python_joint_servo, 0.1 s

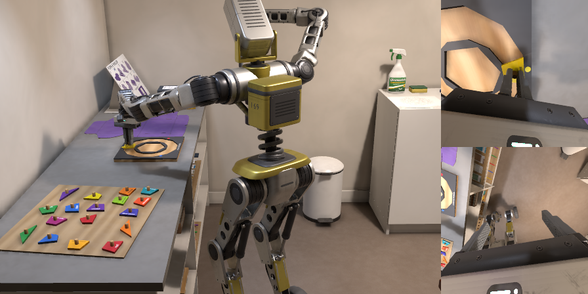R joints -30 133 49 103 -52 91 -138, 394 -249 355, 0 0 -100, 0 -100 0, 110. L joints 67 28 -62 47 -117 88 138, 586 296 45, 0 2 -100, 83 56 1, 11. Torso joints 414. Base. Camera -1405 1116 794, 78 -51 -35, -56 -83 -3
right.servo_j([-0.523, 2.326, 0.854, 1.795, -0.913, 1.584, -2.413])
right.gripper.move(0.110)
left.servo_j([1.174, 0.492, -1.085, 0.825, -2.037, 1.543, 2.417])
left.gripper.move(0.011)
torso.move(0.414)
base.move(0.000, 0.000, 0.000)

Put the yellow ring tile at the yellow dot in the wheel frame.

right.servo_j([-0.524, 2.327, 0.854, 1.793, -0.913, 1.584, -2.413])
left.servo_j([1.163, 0.491, -1.088, 0.823, -2.043, 1.526, 2.418])
left.gripper.move(0.000)
